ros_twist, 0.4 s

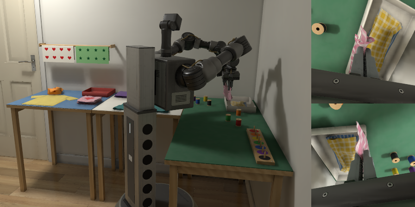R 598 60 933, 19 21 -96, -87 49 -7, 4. L 685 213 935, 25 5 -97, 84 -50 20, 2. Base. Camera -781 -1461 1332, 45 86 -25, 89 -46 1

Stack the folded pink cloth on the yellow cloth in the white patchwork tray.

right_twist: {linear: {x: 0.081, y: 0.062, z: -0.010}, angular: {x: 0.15, y: -0.09, z: -0.24}}
right_gripper: {position: 0.006}
left_twist: {linear: {x: 0.105, y: 0.041, z: -0.012}, angular: {x: 0.04, y: -0.14, z: -0.20}}
left_gripper: {position: 0.000}
cmd_vel: {linear: {x: 0.000, y: 0.000}, angular: {z: 0.000}}
